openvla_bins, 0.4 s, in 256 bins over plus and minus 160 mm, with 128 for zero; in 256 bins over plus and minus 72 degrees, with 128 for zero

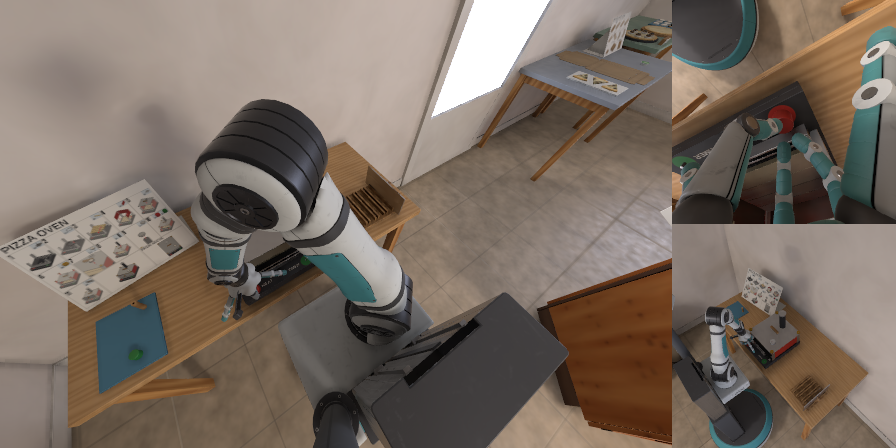R -290 212 763, -10 43 90, -66 -70 27, 20, tips 0 -17 147, 113 -37 129, 11 15 147, -10 15 147, -112 -37 130. Base. Camera 844, 0 -56 -83

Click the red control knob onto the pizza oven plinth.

128 128 128 128 128 128 9 128 132 128 128 128 128 125 124 128 130 125 128 128 128 128 128 128 128
